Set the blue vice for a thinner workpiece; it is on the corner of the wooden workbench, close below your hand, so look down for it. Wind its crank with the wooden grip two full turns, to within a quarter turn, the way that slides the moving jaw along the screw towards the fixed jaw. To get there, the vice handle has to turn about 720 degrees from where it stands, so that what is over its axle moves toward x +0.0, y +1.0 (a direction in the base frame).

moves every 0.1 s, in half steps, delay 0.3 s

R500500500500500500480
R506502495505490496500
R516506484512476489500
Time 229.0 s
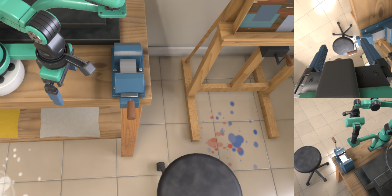C565 R469643324502600497523502597076

R530514475518458478500
R540520467522442469500
R547522465521430463500
R551524465517424458500
R554530472510418451500
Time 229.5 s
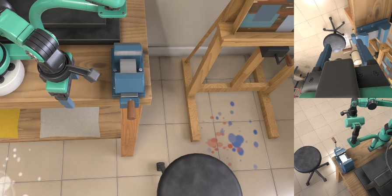C565 R472644321510599506506494600056

R552534478504416446500
R553536484496414443500
R553538491488414440500
R550542501482418438500
R547544509477422439500
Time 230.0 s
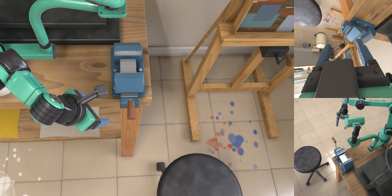C565 R487652312535586537431497573056

R545548520472430446500
R545552527472440453500
R537548531479462471500
R531542532490482486500
R518528523
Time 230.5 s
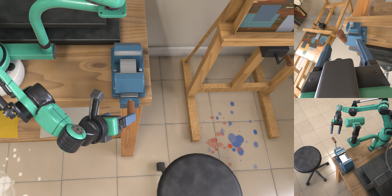C565 R500664314546574550413548510056

R507514510
hold
hold
R500500500500500500462
R501500506
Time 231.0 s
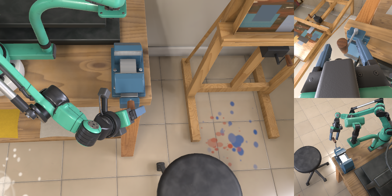C565 R505672320546572551417556495056

R502502511
R501502508
hold
hold
R528506502
R555516505
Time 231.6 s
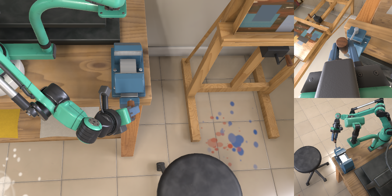C565 R505672321547572551417556495020

R575540504
R577562505
R565582505
R549594503
R528598502499500502507
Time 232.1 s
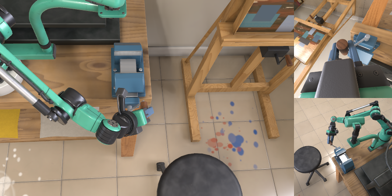C565 R517676322547572552418557495021

R507598500499502502500
R483596500
R460590498
R432578496
R409564494
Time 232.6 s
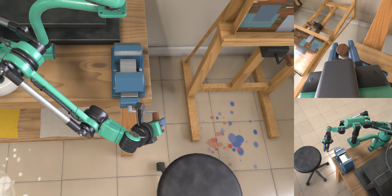C565 R525700322546572551417556496021

R397528493500500500507
R398492492
R407460493
R419434494
R437418495
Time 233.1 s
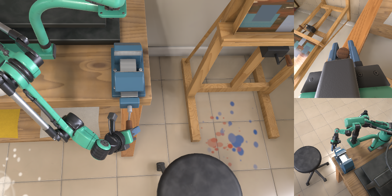C565 R506714322546573551417556496022

R456408496
R478404497
R497402498
R522402501
R546406501
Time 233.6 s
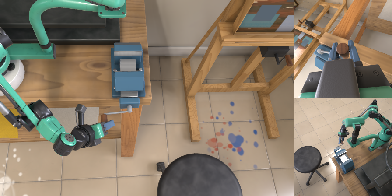C565 R489696321546573551417555496021

R577422503
R597450505
R609486506
R606522506
R591552506
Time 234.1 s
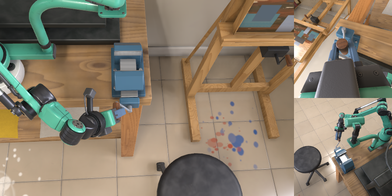C565 R499674321545573551416555495021

R575574504
R557588503
R535596503
R512600501
R491598499
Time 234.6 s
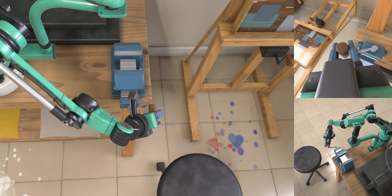C565 R523683322547572551418557496021

R461592497
R437584495
R411568494
R398544492
R395504492
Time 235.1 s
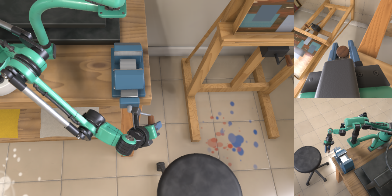C565 R522707322546573551417556495021

R400470493
R414440493
R429422494
R450410494
R469404495
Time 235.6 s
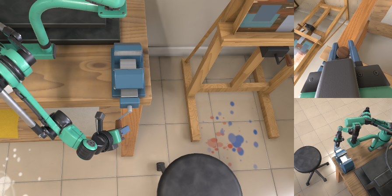C565 R498711321546573551417555496022

R491400499
R513400499
R540404502
R564418503
R578440504
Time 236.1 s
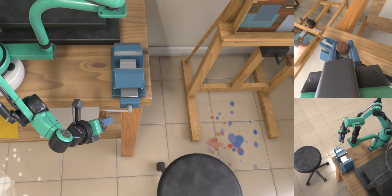C565 R489687321546573551417555496021

R575468504
R547488503
R520494502
R504498501
hold
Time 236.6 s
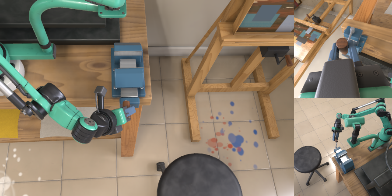C565 R504672321546573551417555496021

hold
R500500500500500500500
hold
hold
hold
R500500500500500500523
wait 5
R498498499
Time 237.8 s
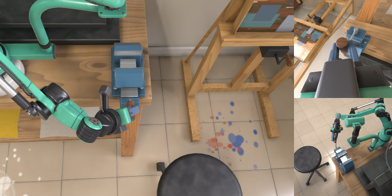C565 R505672321546573551417556496021

R489482488
R476460471
R463440455
R459428447
R461428448
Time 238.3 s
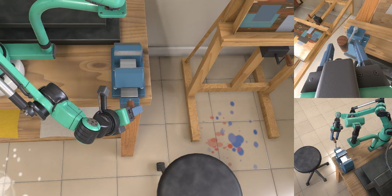C565 R504670320546573551417556496044

R466436454
R478460472
hold
hold
hold
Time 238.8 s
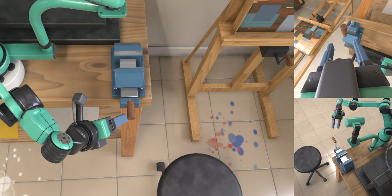C565 R494653307546573551417556496044

hold
hold
hold
hold
hold
